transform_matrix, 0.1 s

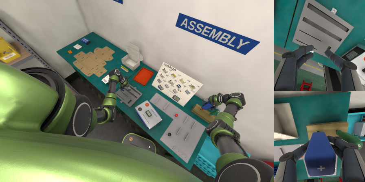R 617 -442 175, 0 -3 -100, -33 -94 3, 36, tips 0 -27 144, 12 26 146, -12 26 146. L 517 305 149, 0 -1 -100, 5 -100 1, 30, tips 0 24 146, 12 -23 146, -12 -23 146. Base. Camera 97 22 1015, 45 18 -87, 36 -93 0
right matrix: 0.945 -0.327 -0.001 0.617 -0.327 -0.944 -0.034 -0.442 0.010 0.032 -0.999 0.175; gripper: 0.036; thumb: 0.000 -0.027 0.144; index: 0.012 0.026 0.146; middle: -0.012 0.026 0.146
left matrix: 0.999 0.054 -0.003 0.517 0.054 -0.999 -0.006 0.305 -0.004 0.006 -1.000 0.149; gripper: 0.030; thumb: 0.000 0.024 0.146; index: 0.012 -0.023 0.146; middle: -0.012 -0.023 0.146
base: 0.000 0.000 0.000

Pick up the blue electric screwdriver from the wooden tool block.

right matrix: 0.945 -0.327 -0.001 0.617 -0.327 -0.944 -0.033 -0.442 0.010 0.031 -0.999 0.213; gripper: 0.021; thumb: 0.000 0.002 0.133; index: 0.012 0.003 0.139; middle: -0.012 0.003 0.138
left matrix: 0.999 0.054 -0.003 0.517 0.054 -0.999 -0.007 0.306 -0.003 0.006 -1.000 0.149; thumb: 0.000 0.025 0.145; index: 0.012 -0.023 0.147; middle: -0.012 -0.023 0.147
